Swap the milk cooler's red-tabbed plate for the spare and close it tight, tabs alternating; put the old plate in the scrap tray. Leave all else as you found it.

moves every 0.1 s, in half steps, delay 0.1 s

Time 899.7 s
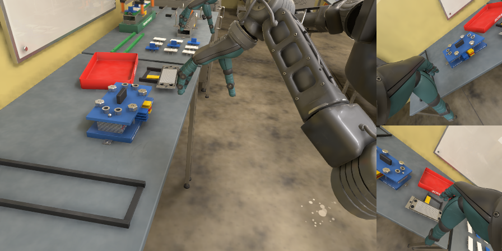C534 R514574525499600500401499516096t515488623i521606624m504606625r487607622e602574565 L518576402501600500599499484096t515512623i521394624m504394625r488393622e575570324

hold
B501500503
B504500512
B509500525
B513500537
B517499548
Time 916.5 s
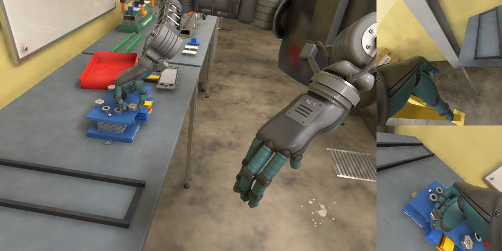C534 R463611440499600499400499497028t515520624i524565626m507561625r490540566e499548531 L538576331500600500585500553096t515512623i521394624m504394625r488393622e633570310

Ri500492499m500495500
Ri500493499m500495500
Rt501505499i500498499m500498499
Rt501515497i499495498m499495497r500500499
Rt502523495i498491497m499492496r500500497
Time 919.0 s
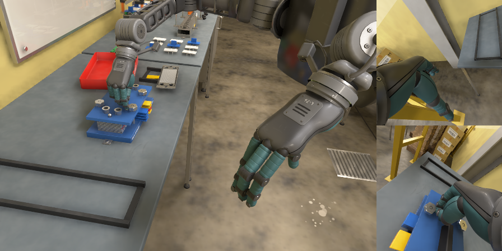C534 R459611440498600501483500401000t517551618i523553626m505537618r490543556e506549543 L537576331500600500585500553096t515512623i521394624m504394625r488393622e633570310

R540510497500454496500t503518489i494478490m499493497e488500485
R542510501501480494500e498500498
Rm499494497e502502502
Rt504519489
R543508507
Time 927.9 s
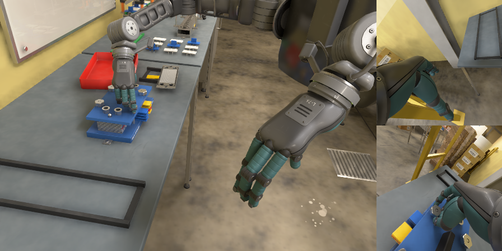C534 R463611440500600499510499400013t514528623i527570627m505542614r490543556e504552540 L538576331500600500585500552096t515512623i521394624m504394625r488393622e633570310

Rt501494501i497506498m503543510r500499505
Rt501500501i498498500m503539507r500499505
Rt502503501i499496501m500504502r500499504
R502504502500500500500t503506501i499500501m499499501r500499503
R502498500t503514499i499497500m498491500r500499500
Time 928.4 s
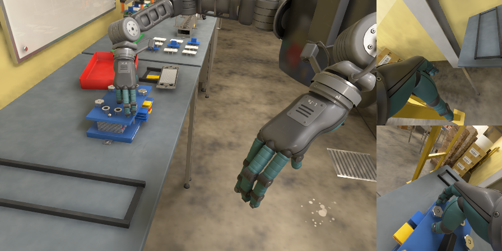C534 R464611439500600500510500401054t513516624i524578625m508591625r490541564e504552539 L539576331501600500585499553096t515512623i521394624m504394625r488393622e633570310

R504490502t502521496i499493499m499490499r500500497
R504482500t502523494i499490498m499488498
R502482500500514500500t502518494i500490498m500490498r500500497
R502488498500544500500t502517495i500492499m500492499r500500497
R502498498500568500500t501505499i500496500m500498500
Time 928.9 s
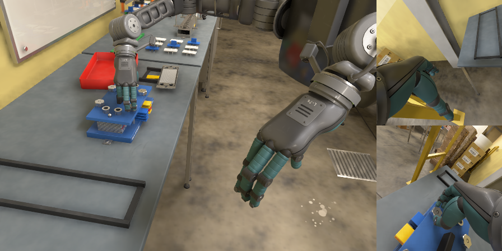C534 R464609440500600500506500400021t516536621i523570624m506575623r490540562e505551541 L539576332501600500585499552096t515512623i521394624m504394625r488393622e633570310

R502500498500576500500t500498502i500502501m500503502r500501497
R502502498500576500500t501495502i500504501m500505502r500501497
R502502498502578500500t501494502i500504501m500505501
R502504500502580500500t501494501i500503500r500501500
R502504500502586500500t501483502i501502500m500497500r500499506e485514480 Le502500500
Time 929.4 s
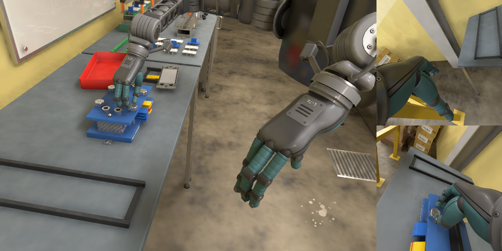C534 R464608440500600501444501417023t515535622i523570625m506576625r490541558e508550545 L539576331500600500585499553096t515512623i521394624m504394625r488393622e633570310

R502504500502590502500t501482502
R500502498502600502500t500484501r500499506
R498500498502598502500t500497500r500500504
R498510500500562502500t500503500
R500520500t500505500
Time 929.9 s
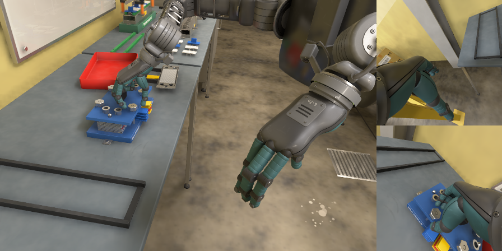C534 R465608440501600500401501487042t515516624i524572625m506573625r490540565e501554534 L539576331501600500585499553096t515512623i521394624m504394625r488393622e633570310

R500522504502504500500
R500516502
Rm500500501
Rt500505500i500498501m500497501
Rm500497501
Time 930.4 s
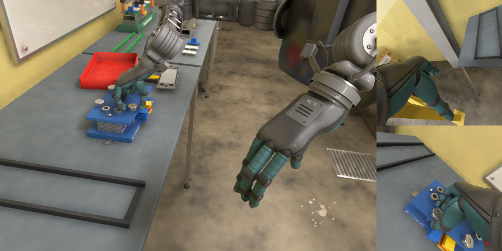C534 R464611439499600499400499497035t515521624i524570624m506572624r490541566e499555532 L539576331500600500585500552096t515512623i521394624m504394625r488393622e633570310

Ri500497501m500496501
Rt500499500i500496501m500496501
Ri500496500m500496500
Ri500494500m500495500
Rt500501500i500493500m500495500
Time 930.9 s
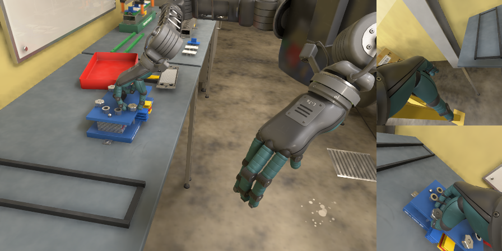C534 R464611439499600499400499497031t515521625i524568626m506567626r490541566e499555532 L538576331500600500585500552096t515512623i521394624m504394625r488393622e633570310

Rm500495500
Ri499492499m500495500
Ri499491499m500495500
Ri499491499m500495500
Ri500492499m500500499
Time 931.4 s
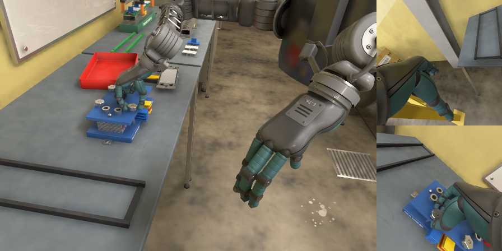C534 R463611439499600499400498497025t515521625i524563626m506560626r490541566e499555532 L538576331500600500585500553096t515512623i521394624m504394625r488393622e633570310

Rt500508498i499495498m500497498
Rt501518496i498492497m500494497r500500498
Rt501526493i497488495m500490496r500500497
Rt502526493i497486495m499489495
Rr500500497
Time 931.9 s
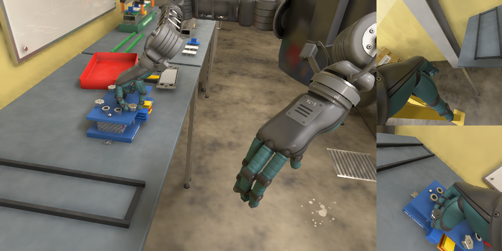C534 R464611439499600499400499497022t515523624i524561626m506558625r490541564e499555532 L538576331500600500585500553096t515512623i521394624m504394625r488393622e633570310

Rr500500497
Rm500489495
Rr500501497
hold
R508514501502496496500t503531489i497483493m499486493r500501497
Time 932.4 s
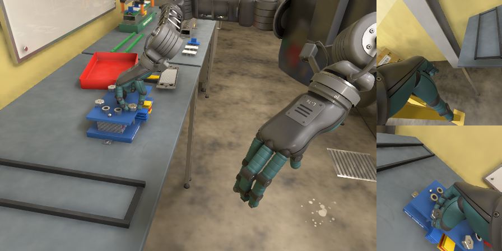C534 R464611439499600499400499497021t515523624i524561626m506558625r490541560e499555532 L538576331500600500585500553096t515512623i521394624m504394625r488393622e633570310

R506514501502482498500t506546479i496475489m499479488
R506514501502466498500t507551474i495472487m499476486r500501498
R504512503502446496500t506552472i496471486m500476486
R504512503502430496500r500501499
R504512503500418498500r500501499
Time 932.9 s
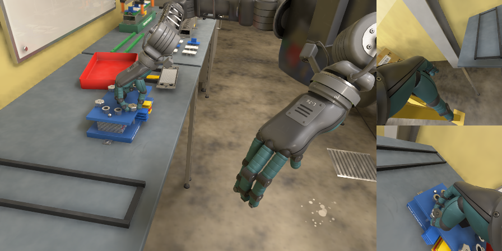C534 R463611439499600500405499468019t518524624i524560626m505556624r490543557e502554537 L539576331500600500585500552096t515512623i521394624m504394625r488393622e633570310

R504512503500414498500e527490539
R502512504500416498500e517488524
R502512504502420498500
R503512506502422498500t500551472i495470485m500479487
R505512505500424498500
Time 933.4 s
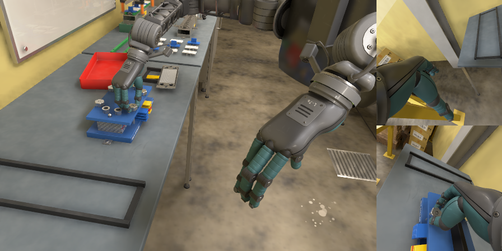C534 R463611439499600500451500413018t522525624i523562626m505554624r490543556e508552545 L539576331500600500585500553096t515512623i521394624m504394625r488393622e633570310

R505512505500424500500
R507510505502422500500t496550473i494468484m500481488
R507510505502440498500t497549473i494469485m500482489
R506510503502470498500t498547474i493467484m500483490
R513510507t515536478i492464484m499484490
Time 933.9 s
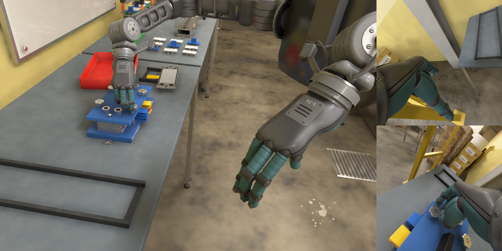C534 R463611438500600498508498400000t505544618i525562626m505549621r490543556e504554540 L538576331500600500585500553096t515512623i521394624m504394625r488393622e633570310

Rt514527484m498477487
Rt514525486i495475488m498475485
Rt513520490i495478490m498480488r500499501
Rt510499501i498495496m499497495r500498504
Rt506475508i500513500m500515500r500498507
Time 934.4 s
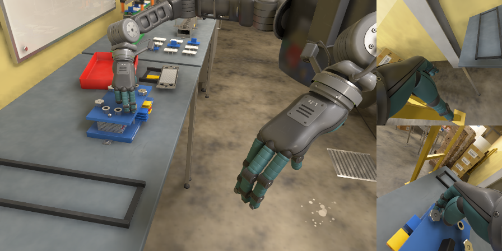C534 R464611436500600498510498400000t506551616i524556626m506555625r490543556e504554539 L539576330500600500585500553096t515512623i521394624m504394625r488393622e633570310

Rt505467508i501518500m500520500r500500507
Rt509460509i501519500r500499506
Rt513465504i499512499r500499504
Rt508484500i499508499m500504500
Rt506490500i499501500
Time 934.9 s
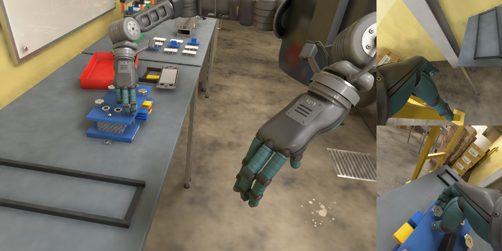C534 R464611439500600500509500400046t515514624i524577625m506574625r490540566e504554540 L539576331501600500585499552096t515512623i521394624m504394625r488393622e633570310

Rt503497500i500498501m500503501
Rt499510500i500497500m500498500r500500499
Rt498523498i500492499m500493499r500500497
Rt499529495i499488498m500489497
R502504500t500526495r500500497
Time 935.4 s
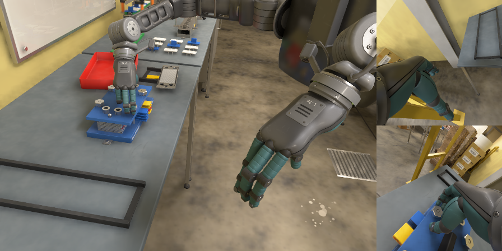C534 R464611440500600500509500400037t517520624i523573624m506570624r490540564e504554540 L539576331501600500585499552096t515512623i521394624m504394625r488393622e633570310

R502494498t498492502i501504502m500507502r500500502
R502486500t498486503i501507502m500511503
R504478500i501504501m500508502
R502484502500520500500t499497501i500499500m500501501
R502492500502550500500t500502500m500498500
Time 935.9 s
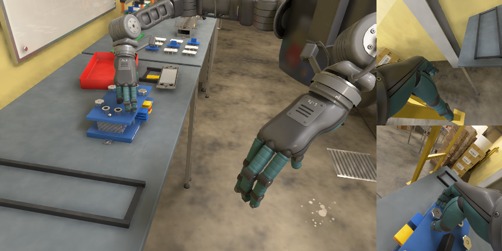C534 R464609439500600500508500400043t515517625i524575626m506576626r490540566e504554540 L539576331501600500585499553096t515512623i521394624m504394625r488393622e633570310

R502500502502572500500t500504500m500498500
R502500500500576500500t500502499
R500500500500576500500
R500500498500578500500m500499500e500494502
R500502500502582500500
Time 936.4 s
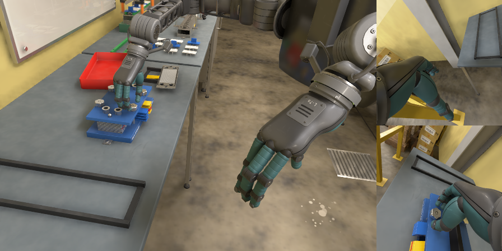C534 R465608440500600501447501415038t515520624i524573626m506574626r490540566e508552545 L539576331501600500585499552096t515512623i521394624m504394625r488393622e633570310

R500500500502586500500
R500500498502592500500
R498500498502600502500
R498500498502604502500
R498500500502604502500
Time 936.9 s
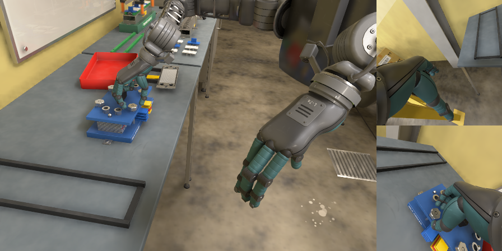C534 R465608440501600500401501483037t515520624i524573626m506573626r490540566e502553537 L539576331501600500585499553096t515512623i521394624m504394625r488393622e633570310

R500500500502604500500e459506410
R500502500502600500500
R500510500502566500500
R500522502502526500500
R502522502
